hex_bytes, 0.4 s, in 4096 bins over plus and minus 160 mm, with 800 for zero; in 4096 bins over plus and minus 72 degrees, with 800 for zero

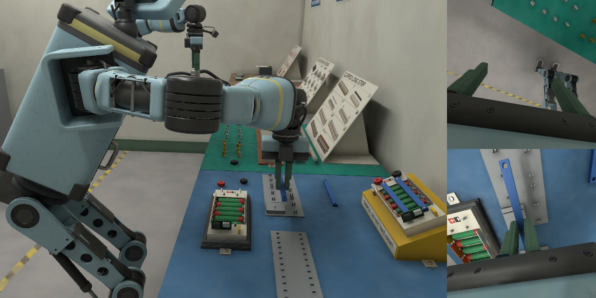R 154 386 867, 1 100 -1, 100 -1 -7, 11. L -113 185 1604, 0 100 0, 16 0 -99, 110. Base. Camera 1257, 1 32 95, 100 -2 0

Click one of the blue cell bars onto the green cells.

5A93BB806800800800FFF800800800800800800000800800800
